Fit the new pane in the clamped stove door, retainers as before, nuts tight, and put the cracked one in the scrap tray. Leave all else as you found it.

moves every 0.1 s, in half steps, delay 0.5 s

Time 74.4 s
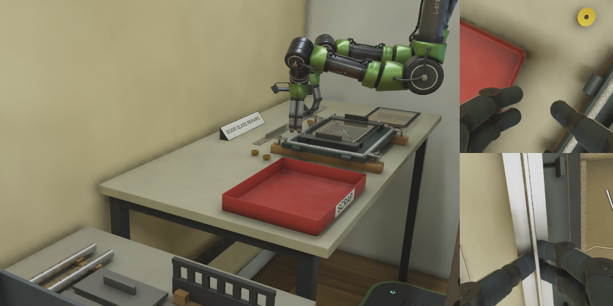C519 R568616719510599494585488448000t500492644i512506646m488507646e664558704 L552610640498599489521511597025t500522645i512479646m488479647e632562607

R497572502
R502556499t500522487i500479488m500478488
R503532498t500508497i500492497m500492497
R502514499t500499500i500501500m500501500
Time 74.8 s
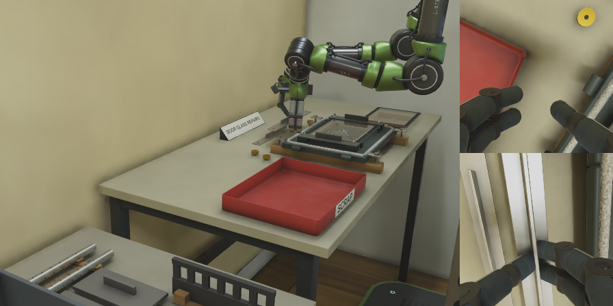C519 R557625727510599494585488448000t500492644i512506646m488506646e652554707 L552610640498599489521511597025t500522645i512479646m488479647e633562607

Rt500498500i500502500m500502500
Rt500498499i500503499m500503499
Rt500497499i500504499m500504499
Rt500490500i500511500m500511500
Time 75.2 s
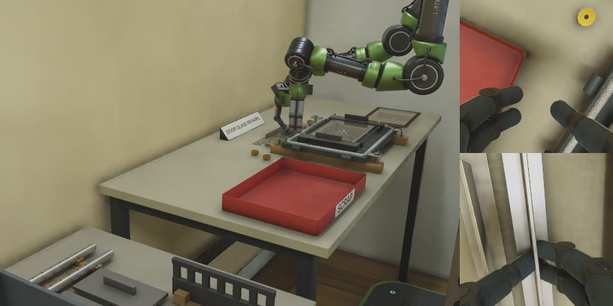C519 R556638728510599494585488448000t500492644i512506646m488506646e646550709 L552610640498599489521511597025t500522645i512479646m488479647e633562607

Rt500490501m500510500
Rt500494502i500507501
Rt500498501m500503500
Ri500501500
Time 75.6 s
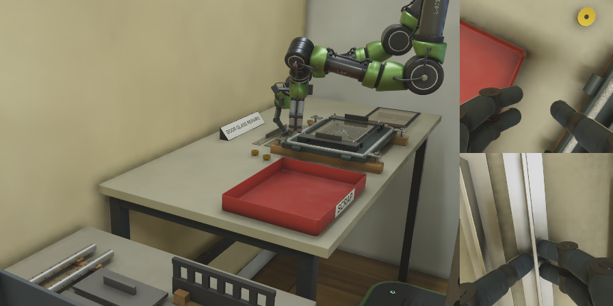C519 R555639728510599494585489448004t500488644i512509646m488510646e645550709 L552610640498599489521511597025t500522645i512479646m488479647e633562607

hold
hold
hold
hold
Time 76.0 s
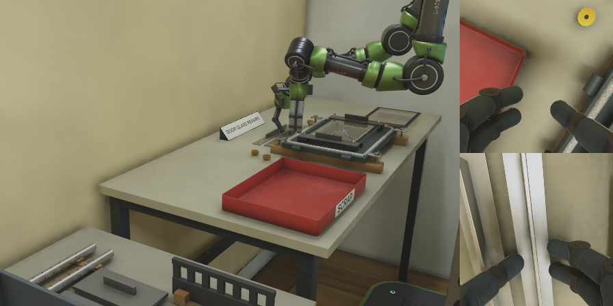C519 R556639728510599494585489448022t500480645i512519647m488519646e645550709 L552610640498599489521511597025t500522645i512479646m488479647e633562607

R504484500
R506466499
R515438498500508500500 L508500502500502500500
R527416498500518500500t500502500i500497500m500497500 L513504506500504500500t500496500i500503500m500504500
R545402496500530500500t500508497i500494498m500495498 L522510513500506500500t500496499i500503499m500504499
R561400496500540500500t500502500i500498500m500498500 L526514517500508500500t500485494i500511496m500512496
R575416497500552500500t500509497i500493498m500493498 L534514522500510500500t500496499i500502500m500503499
R586438495500560500500t500498501i500501501m500501501 L538510524500512500500t500487495i500510497m500510497
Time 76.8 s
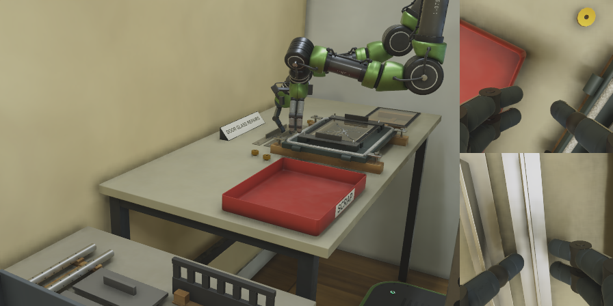C519 R556637728510599494585489448022t500480645i512519647m488519646e646551709 L552610640498599489521511597025t500522645i512479646m488479647e633562607

R595464494499566498500t500506498i500495499m500496499 L544506527501512502500t500506503i500497502m500496502
R601484493499570498500t500495502i500503501m500503501 L546502530501514502500t500497500i500503500m500503500
R604496494499572498500m500502501 L547498532500514500500t500509504i500495503m500494503
R606500494501574497500t500495502 L549498531500514500500m500496501
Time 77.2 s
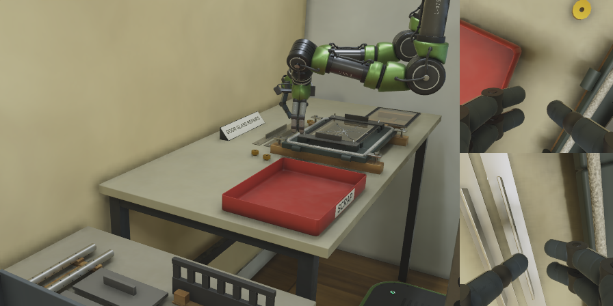C519 R562621728508599493576489436014t500485644i512515646m488516645e656555707 L554612642498599489524511596016t500516644i512483645m488484646e634562606

R606500494501574497500 L549498531500514500500i500497501m500496501
R605500493502574499500 L549500531500516500500
R605500493500574500500 L549500531500516500500
R605502493499572498500 L549500531502516499500
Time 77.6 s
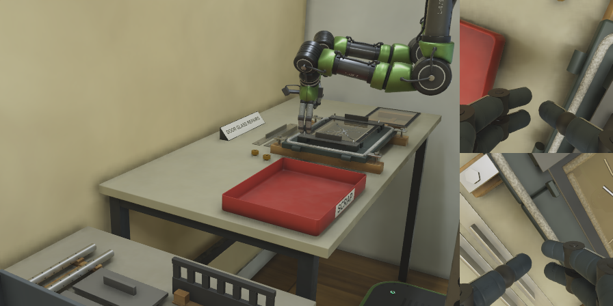C519 R578613727505599490547489412009t500487644i512513646m488514645e669559704 L561613646496599490531511594008t500512643i512487645m488487645e639562604

R601508493499570498500 L550506533502514499500
R594516493501564497500 L549516531502514499500
R571530494501550497500 L540530527500512500500
R549538496499534498500 L529538517500510500500
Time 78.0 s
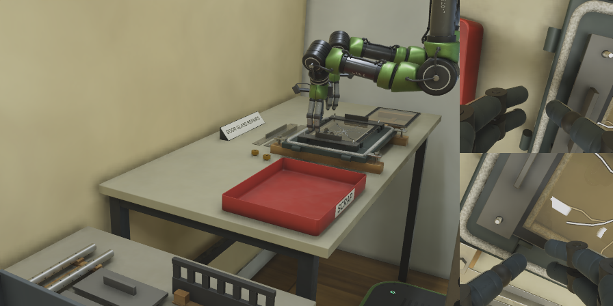C519 R598613725499599489498489401016t500482645i512516646m488516646e685562702 L571613653495599489541512591017t500518646i512484647m488484646e642561601

R524536497 L517536509
R511526498500506500500t500504500i500497500m500496500 L508526502t500495500i500504500m500504500
R503516498t500505500i500496500 L503516501i500505500
R502508499t500505500i500496500m500495500 Lt500494500m500504500
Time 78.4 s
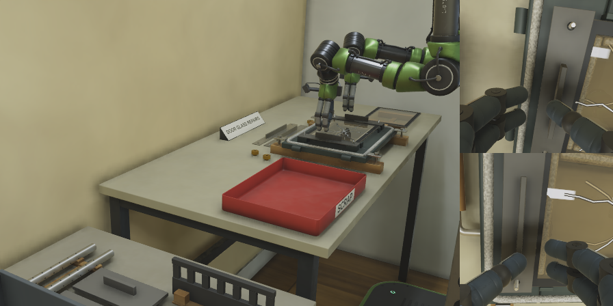C519 R613614724495599490462489408016t500482645i512516646m488516646e694562700 L578614658495599490548511587017t500518646i512484646m488484646e644561599

R502504499t500505500i500496500m500495500 L502504499t500494500i500505500m500505500
Rt500505500i500496500m500495500 Lt500495500i500505500
Rt500503500i500496500m500495500 Li500505500m500505500
Rt500499500i500495500m500499500 Lt500500499i500500499m500505500
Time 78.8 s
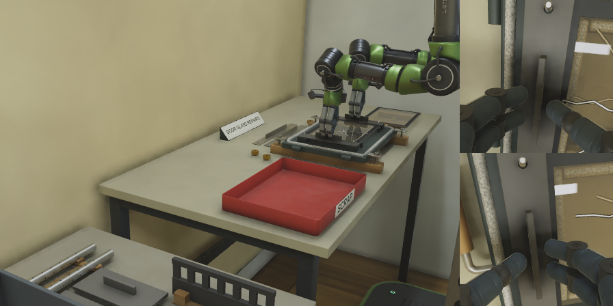C519 R619620724494599490448489415016t500483646i512516646m488516646e698561700 L582620660494599490551511585016t500517646i512484646m488484646e644561598

Rt500501499i500499500 Lt500492496i500506497m500505498
Rt500515493i500491496m500489495 Lt500479488i500516492m500514492
Rt500528485i500482491m500480490 Lt500468479i500525487m500523486
Rt500534476i500475485m500473484 Lt500467477i500527485m500525485
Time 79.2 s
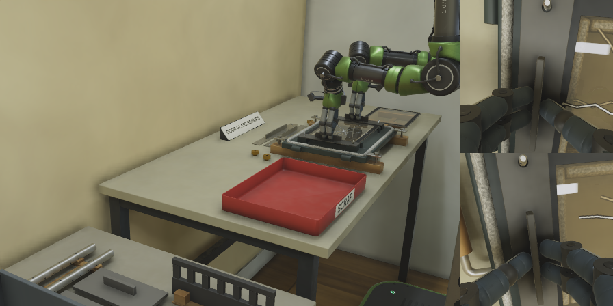C519 R619622724494599491449489415005t500489646i512511646m488510647e699561700 L582622660494599491551511585004t500511646i512490647m488489647e644561598

Rt500532477i500475485 Lt500468479
Rt500531478i500474485m500472484 Lm500525486
Rt500530479
R501498497t500530480
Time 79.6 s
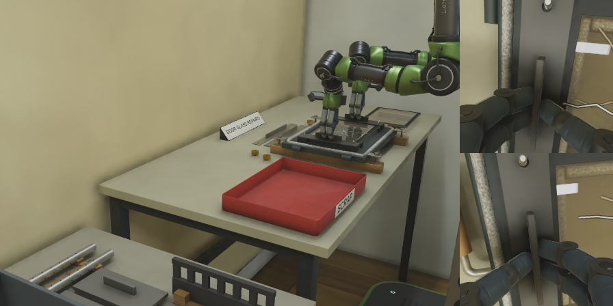C519 R619622724494599491449489415001t500490645i512509646m488509647e699561700 L582622660494599490551511585000t500509645i512491646m488491646e644561598

R500496496
hold
hold
hold
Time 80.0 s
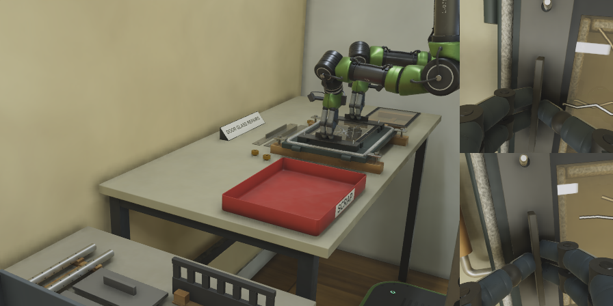C519 R619622724494599491449489415000t500492644i512508646m488509646e699561700 L582622660494599491551511585000t500508644i512491646m488491646e644561598

R501492497 L502490499
R501484497 L502484499
R501474497 L502474499
R501468497 L502470499
R499464498 L502466499
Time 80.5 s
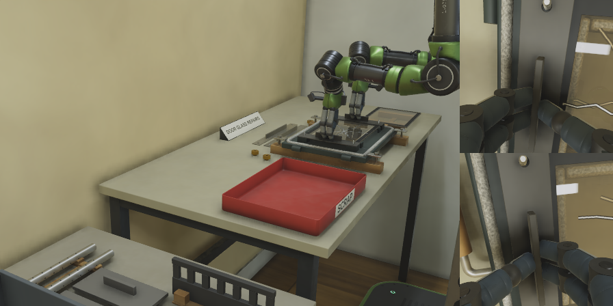C519 R619622724494599491449489415000t500492644i512508646m488509646e699561700 L582622660494599490551511585000t500508644i512491646m488491646e644561598

R501466497 L502468499
L502476499
R503486501
hold
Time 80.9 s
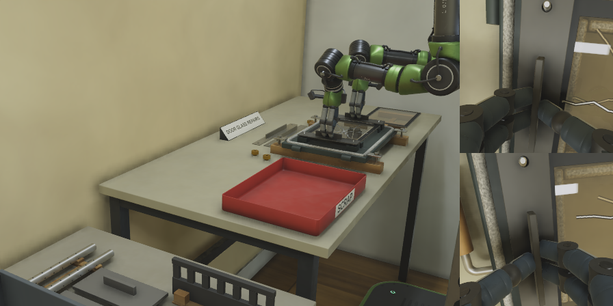C519 R620620724495599491449489415000t500492644i512508646m488509646e699561700 L582620661494599491551511585000t500508644i512491646m488491646e644561598

hold
R502498499
Lt500470480m500526485
hold
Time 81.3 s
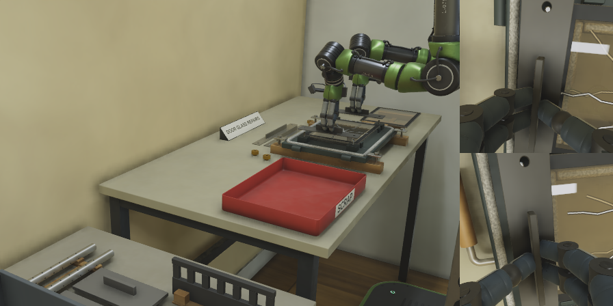C519 R619615723494599491449489415000t500492644i512509646m488509646e698561700 L582615660494599491551511585000t500508644i512491646m488491646e644561598

hold
R502500499
Rt500530481i500473484
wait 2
R496496516 L485498495
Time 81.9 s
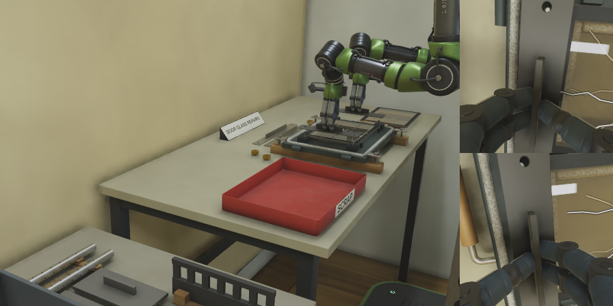C519 R619614724494599491449489415000t500492644i512509646m488509646e698561700 L582614660494599491551511585000t500508644i512491646m488492646e644561598

R491496536 L464498491
R479498566 L432498487
R470498593 L405498485
R464498611 L384498481
R462498619 L376498481
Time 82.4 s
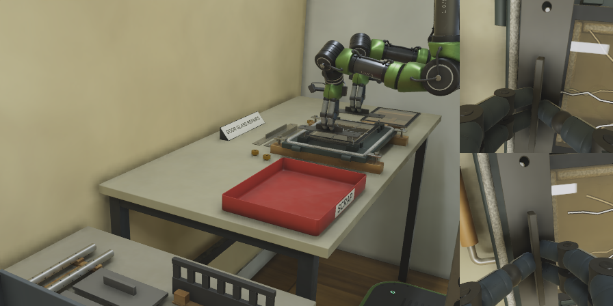C519 R619615724494599491449489415000t500492644i512508646m488509646e698561700 L582614661494599490551511585000t500508644i512491646m488492646e644561598

R463498620 L375496479
R463496620 L377496478
R463496620 L378496476
R463496620 L379496477
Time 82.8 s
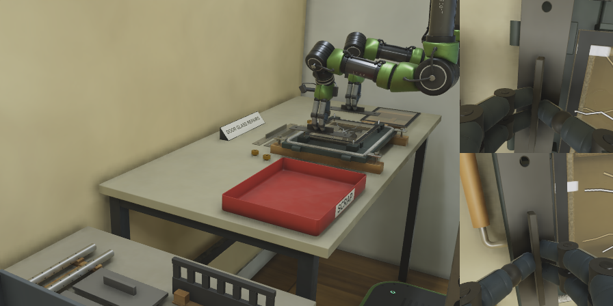C519 R616615733494599490449489415000t500492644i512508646m488509646e693562700 L572615659494599491551511585000t500508644i512491646m488492646e639562603

R463496620 L377496478t500470481m500526484
R462500619 L377500478
R465514612 L384516479
R468534601t500529481i500473483m500472483 L395534481
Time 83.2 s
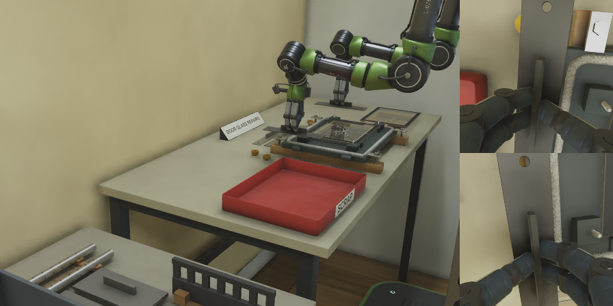C519 R609615755495599490449489415000t500492644i512508646m488509646e680561706 L549615655495599491551511585000t500508644i512491646m488492646e623561611

R477556582 L418558484
R483574561 L439574488
R491582536 L465582493
R498580515 L485578495
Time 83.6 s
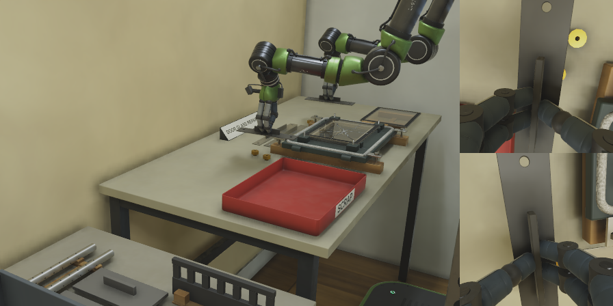C519 R602615776495599490449489415000t500492644i512508646m488509646e667557717 L527615652495599491551511585000t500508644i512491646m488492646e604557616

R501566502 L499564498
R502550496t500523487i500479488m500478488 L503548498t500477487i500521489m500520489
R502528496t500508497i500492497m500492497 L504528500t500492496i500508497m500507497
R502512499t500499500i500501500m500501500 L502512499t500501500i500499500m500499500
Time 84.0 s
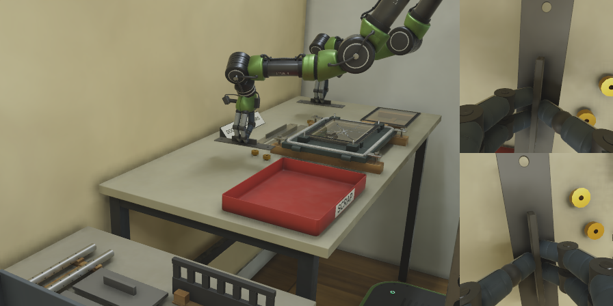C519 R597624792495599490449489415000t500492644i512508646m488508646e657551728 L511625649495599490551511585000t500508644i512491646m488492646e587549618

R502502499t500498500i500502500m500502500 Lt500502500i500498500m500498500
Rt500497500i500503500m500503500 Lt500503500i500497500m500497500
Rt500497499i500504499m500504499 Lt500503500i500496500m500496500
Rt500491500i500508500m500508500 Lt500509500i500492500m500492500
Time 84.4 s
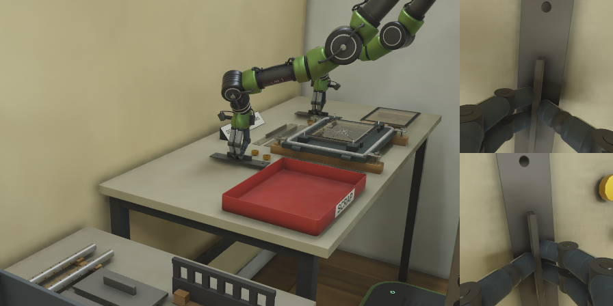C519 R596637794495599490449489415000t500492644i512508646m488509646e652548733 L509637648495599490551511585000t500508644i512491646m488492646e579544620

hold
Rt500494501 Lt500506501
L504498500t500504501
L504498500t500503501
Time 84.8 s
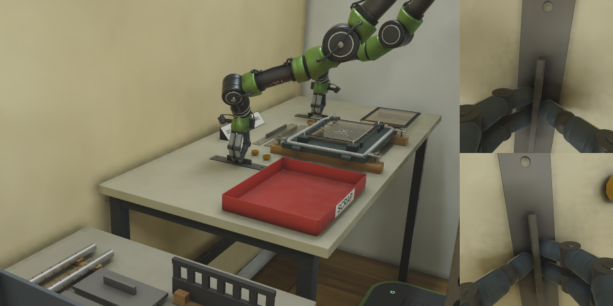C519 R596639794494599491449489415005t500489645i512511646m488511647e651547733 L508639648494599491551511585005t500511645i512489646m488489646e578543620

Rt500499500 Lt500504501
R503496501
hold
Lt500503501
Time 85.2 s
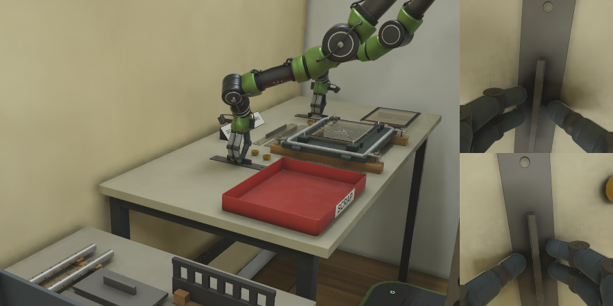C519 R596639794494599491449489415020t500481645i512518646m488518647e651547733 L508639648494599491551511585020t500518645i512482646m488482646e578543620

hold
Lt500503502
hold
hold
R503482498 L504484500
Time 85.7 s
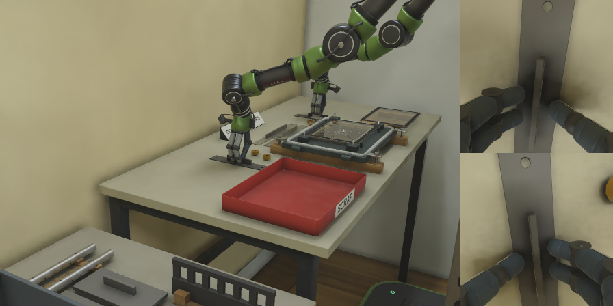C519 R596639794494599491449489415022t500480645i512519646m488519647e651547733 L508639649494599491551511585022t500520645i512481646m488481646e578543620

R503464493t500495500i500505500m500505500 L507466500t500508501i500496501m500496501
R506438480t500487500i500513500m500513500 L521438504502500499500t500513499i500487500m500487500
R513420459499500503500t500479500i500521500m500521500 L542418507505500497500t500518498i500479500m500479500
R520410432499498505500t500480500i500520500m500520500 L568410513507500496500t500517499i500479500m500479500
R525412410498498508500t500487500 L590412518510500494500m500486500
R529424394498496508500 L605424523510500494500
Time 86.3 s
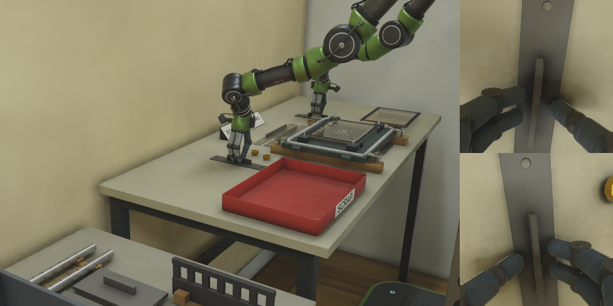C519 R596637794495599491449489415022t500480645i512519646m488519647e652547733 L509638649494599491551511585024t500522647i512481646m488481646e578543620

R530438386498496508500 L612438526512500493500
R531460381498496508500 L617458528513500490500
R532478378499498510500 L621476527513500490500
R534488374497498511500 L624486528514500489500
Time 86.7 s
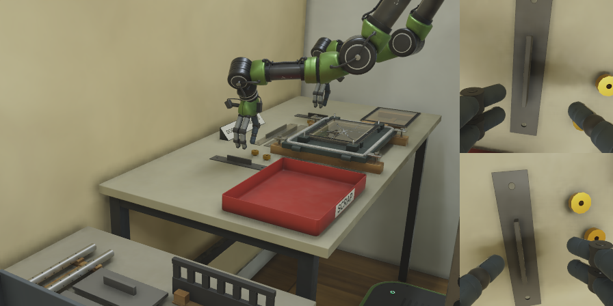C519 R598624787492599491449488415062t500460645i512538647m488538647e660553725 L516624650496600494551508585062t500540646i512462647m488462647e590551617

R533492373497496511500 L627490529515500491500
R535492372496496509500 L625490530515500491500
R533494373496496509500 L625492530514500492500
R533496377496498509500 L623496529514500492500
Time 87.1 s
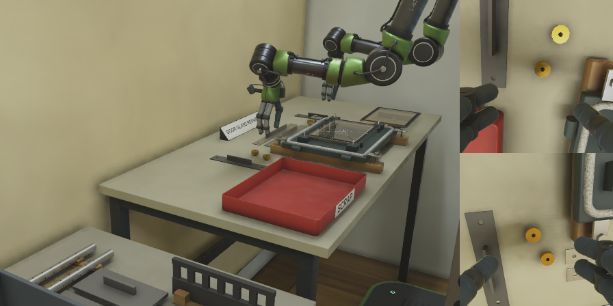C519 R603614767487599490452485414069t500456645i512542646m488542647e673559712 L536614655500600501552499586069t500544646i512457647m488458647e607558614

R531500381496498509500 L620500528514500492500
R530512391496498509500 L608512524514500492500
R526522403498496508500 L596522519512500493500
R521528427 L572526515508500493500
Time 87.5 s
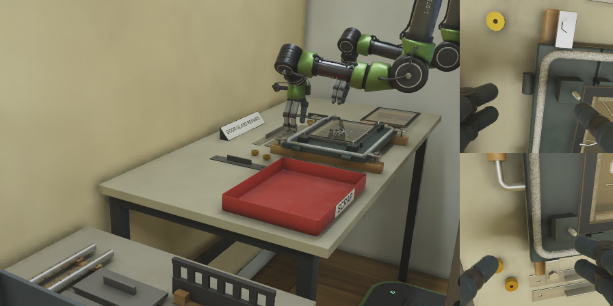C519 R608612745481598489454482413069t500456645i512543646m488543647e688562702 L558613661505599509551489585069t500544646i512457647m488458647e624561610

R514524450498498504500 L551522511507500496500
R507514473 L527514507
hold
R501500497
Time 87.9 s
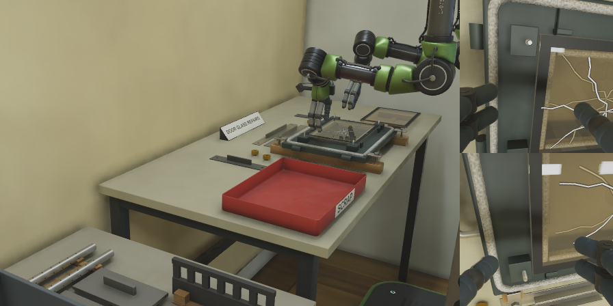C519 R614613724476596488457478413069t500456645i512543646m488543647e702561698 L578613666510598517551480584069t500544646i512457647m488458647e639562603

R502500499
hold
R502500499 L502500499
R502510499 L503510501
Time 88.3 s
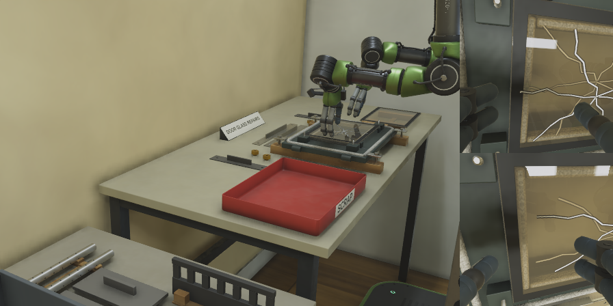C519 R616617715474596487458477412069t500456645i512543646m488543647e708560699 L586617668512597520550476583069t500544646i512457647m488458647e646561599

R502522499 L502522503
R499530498 L503530505
R498532497 L504532507
R495524491 L506524510
R493514485 L510514513
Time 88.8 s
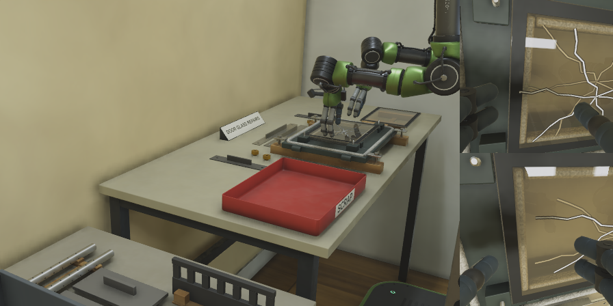C519 R616617715474596487458476412069t500456645i512543646m488543647e708560699 L586617668512597521550476583069t500544646i512457647m488458647e646561599

R493506481 L512506516
R492502479 L513502518
R491500482 L512500516
R492500484 L511500514i500503500
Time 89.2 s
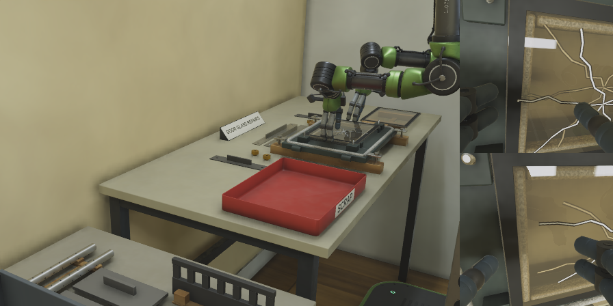C519 R615622715474596487458476412069t500456645i512543646m488543647e708560699 L587622669512597521550476583069t500544646i512457647m488458647e645561600

Rt500507501 Li500506500m500506500
Rt500511501 Li500510500m500509501
Rt500513501 Li500512500m500512501
Rt500516501 Li500514500m500513501
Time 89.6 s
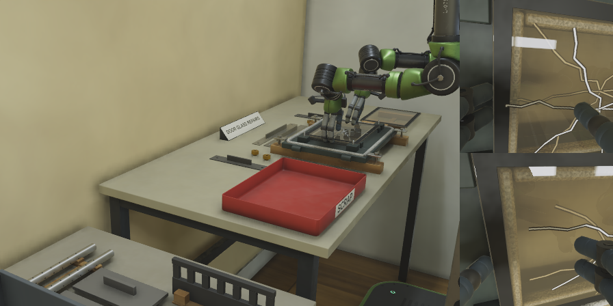C519 R614624712474596487458477412074t500451645i512543646m488543647e707560700 L588624671512597520550477583073t500544646i512453647m488453646e644561599

Rt500517501 Li500515500m500515500
Rt500519500 Li500516500m500516500
Rt500520500 Li500518500m500517500
Rt500521500 Li500519500m500519500
Rt500522499 Li500520500m500520500
Rt500523499 Li500521500m500521500
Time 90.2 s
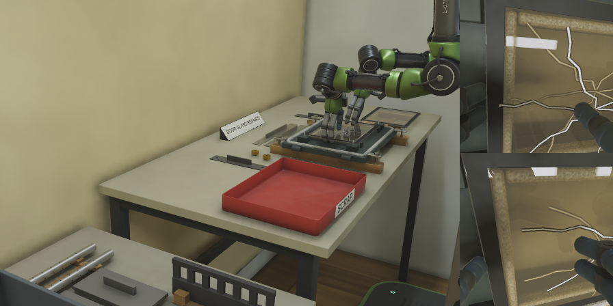C519 R613624712475596488458478412078t500448645i512543646m488543647e706560701 L589624672511597520550477584077t500544646i512450646m488450646e644561599

Rt500524499 Li500522499m500521499
R495498491t500525498 L507498508i500522499m500522499
R495492491t500526498 L507492508i500523499m500522499
R495484491t500527498 L507484508i500523498m500523498
R493472492t500528498 L507472508i500524498m500524498
R493454492t500529497 L506456506i500525497m500525498
R495444491t500530497 L506444506i500526497
R495438491 L507438503m500526497
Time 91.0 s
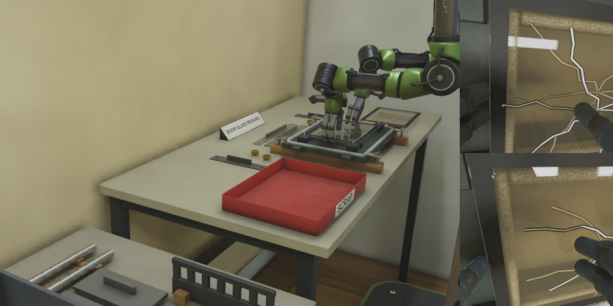C519 R614623712475596488457478412075t500450645i512543646m488543647e706560701 L588623672511598519550478584074t500544646i512452647m488452647e644561599

R495444491t500531496 L505442504i500526497m500526497
R495454491t500531496 L506454506i500526496m500526496
R495468491t500531495 L506468506
R494480490t500531495 L507482508i500525496m500525496
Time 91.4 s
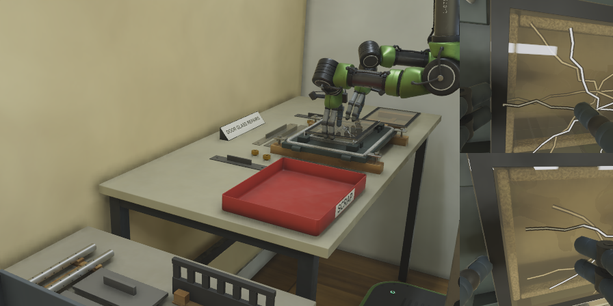C519 R614619712475596488457478412074t500451645i512543646m488543647e706560700 L588619672511597519550478584073t500544646i512453647m488453647e645561599

Rt500531495 L507490508
Rt500531495
hold
Rt500532495
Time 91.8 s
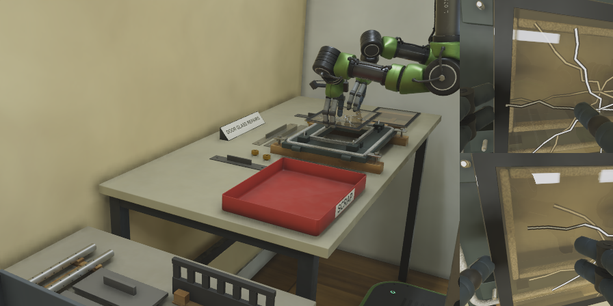C519 R614610713475596488457478412072t500453646i512543646m488543647e706560700 L588610671511597519550478584071t500544646i512456647m488456647e645561599

Lm500525496
Li500525496 B499501500
Rt500531494 B497507500
Rt500531494 B494516500
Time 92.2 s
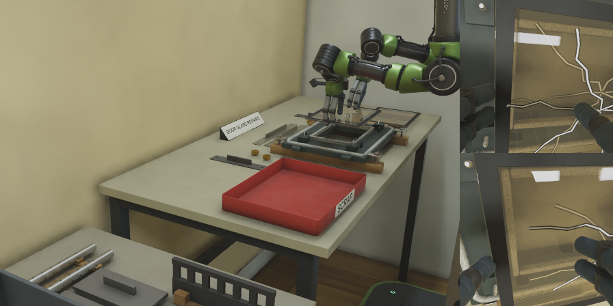C519 R614609713475596488457478412071t500454645i512543646m488543647e706560700 L588609671511597519550478584070t500544646i512457646m488457646e645561599

B489526500
Rt500531494 B485534500
B482542499
B479549499
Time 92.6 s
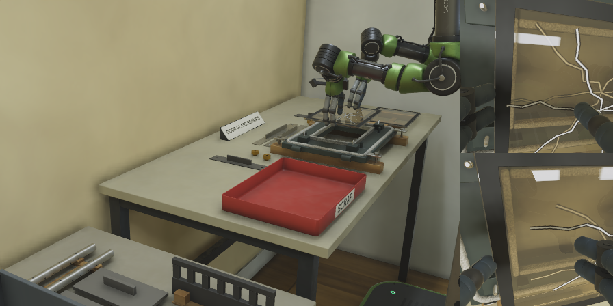C519 R614609713475596488457478412070t500455646i512543646m488543647e706560700 L588609671511597519550478584070t500544646i512457646m488457646e645561598

B477554499
B475558500
Lm500526496 B474561500
B473562499
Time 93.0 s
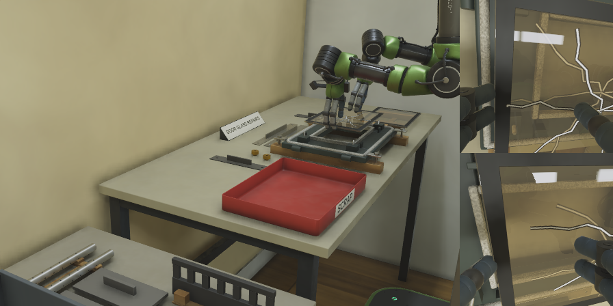C519 R612609697475596488457478412070t500455645i512543646m488543647e704560684 L586609655511598519550478584070t500544646i512457646m488456646e643561582

B473562499
B474561500
B476558500
Li500526497 B477553499
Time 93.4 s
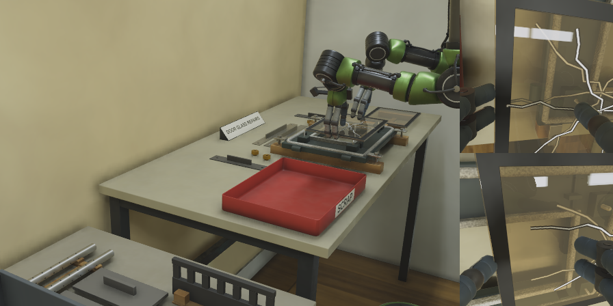C519 R609609670475596488457478412070t500456645i512543646m488543647e701560657 L582609628511598519550478584070t500544646i512457646m488456646e639561555

R490498492 B479547499
B483540500
Rt500530495 Li500526496 B486533500
B490524500
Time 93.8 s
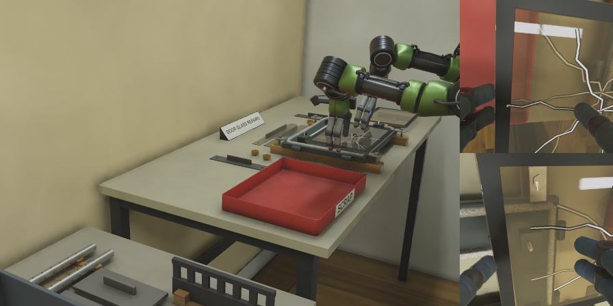C519 R605609644475596488457478413070t500456645i512543646m488543647e698560635 L579609603511597519550478584070t500544646i512457646m488456646e636561534

B493515500
Lm500527496
hold
hold
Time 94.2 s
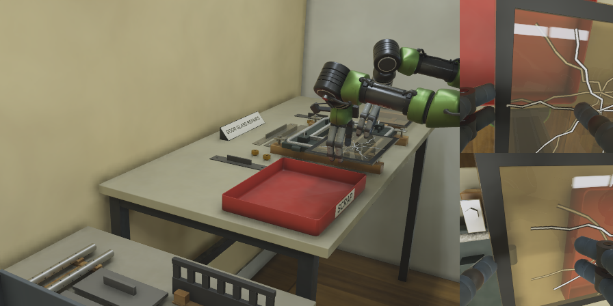C519 R602609623475596489457479413070t500456645i512543646m488543647e694560613 L575609581511597519550477583070t500544646i512457647m488456646e633561511

B500501500
hold
hold
hold
